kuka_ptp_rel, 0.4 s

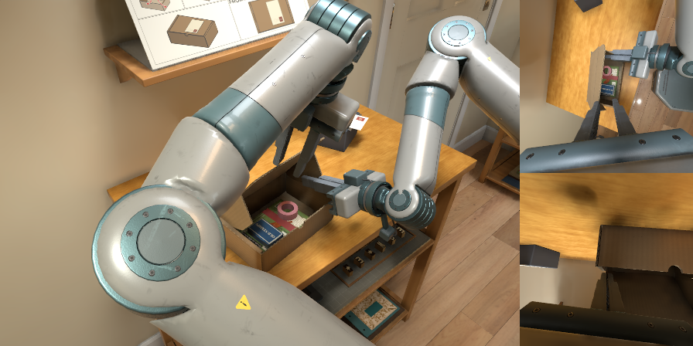R joints 115 20 -125 139 -150 102 136, 619 -125 92, 94 -12 -33, 15 99 5, 2. L joints 117 20 -79 101 102 -100 4, 562 22 256, 30 -4 -95, -94 -20 -28, 30. Torso joints 530. Base. Camera 224 455 668, 54 -57 -62, -74 -67 -3

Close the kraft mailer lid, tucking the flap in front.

R: PTP_REL {A1 -0.09, A2 -0.03, A3 -0.06, A4 0.00, A5 -0.09, A6 0.06, A7 0.06}
R: GRIP(0.0)
L: PTP_REL {A1 0.86, A2 -13.70, A3 -4.71, A4 -22.97, A5 2.86, A6 -0.13, A7 -18.76}
